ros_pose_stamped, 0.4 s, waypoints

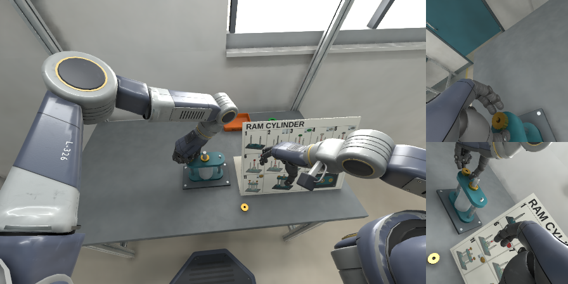R 348 -222 201, 0 0 -100, 86 50 0, 76, tips 14 1 124, 23 93 126, 6 93 126, -10 40 66, -22 39 59. L 458 50 152, 0 0 -100, 21 -98 0, 32, tips 15 -23 124, 24 -71 125, 6 -71 125, -10 -41 61, -21 -40 54. Base. Head -5 50. Camera 111 -8 647, 64 -5 -77, -9 -100 0
right_pose: {position: {x: 0.3479, y: -0.2217, z: 0.2010}, orientation: {x: -0.499, y: -0.867, z: 0.001, w: 0.002}}
right_gripper: {position: 0.0762}
right_thumb: {thumb_x: 0.0145, thumb_y: 0.0014, thumb_z: 0.1242}
right_index: {index_x: 0.0234, index_y: 0.0925, index_z: 0.1257}
right_middle: {middle_x: 0.0065, middle_y: 0.0926, middle_z: 0.1256}
right_ring: {ring_x: -0.0098, ring_y: 0.0398, ring_z: 0.0662}
right_little: {little_x: -0.0216, little_y: 0.0394, little_z: 0.0591}
left_pose: {position: {x: 0.4576, y: 0.0496, z: 0.1522}, orientation: {x: -0.994, y: -0.107, z: 0.001, w: 0.001}}
left_gripper: {position: 0.0325}
left_thumb: {thumb_x: 0.0150, thumb_y: -0.0232, thumb_z: 0.1240}
left_index: {index_x: 0.0240, index_y: -0.0706, index_z: 0.1250}
left_middle: {middle_x: 0.0059, middle_y: -0.0707, middle_z: 0.1246}
left_ring: {ring_x: -0.0100, ring_y: -0.0415, ring_z: 0.0607}
left_little: {little_x: -0.0215, little_y: -0.0397, little_z: 0.0542}
base: {forward: 0.0000, left: 0.0000, turn_left: 0.000}
head: {pan: -0.086, tilt: 0.872}

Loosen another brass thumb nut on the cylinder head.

right_pose: {position: {x: 0.3477, y: -0.2221, z: 0.2015}, orientation: {x: -0.499, y: -0.867, z: 0.001, w: 0.002}}
right_thumb: {thumb_x: 0.0145, thumb_y: 0.0015, thumb_z: 0.1242}
right_index: {index_x: 0.0234, index_y: 0.0927, index_z: 0.1257}
right_middle: {middle_x: 0.0064, middle_y: 0.0928, middle_z: 0.1256}
right_ring: {ring_x: -0.0098, ring_y: 0.0398, ring_z: 0.0664}
right_little: {little_x: -0.0215, little_y: 0.0394, little_z: 0.0591}
left_pose: {position: {x: 0.4568, y: 0.0494, z: 0.1524}, orientation: {x: -0.941, y: 0.340, z: 0.000, w: 0.001}}
left_gripper: {position: 0.0334}
left_thumb: {thumb_x: 0.0151, thumb_y: -0.0226, thumb_z: 0.1240}
left_index: {index_x: 0.0240, index_y: -0.0696, index_z: 0.1249}
left_middle: {middle_x: 0.0059, middle_y: -0.0698, middle_z: 0.1246}
left_ring: {ring_x: -0.0099, ring_y: -0.0403, ring_z: 0.0650}
left_little: {little_x: -0.0207, little_y: -0.0385, little_z: 0.0585}
base: {forward: -0.0001, left: -0.0003, turn_left: 0.001}
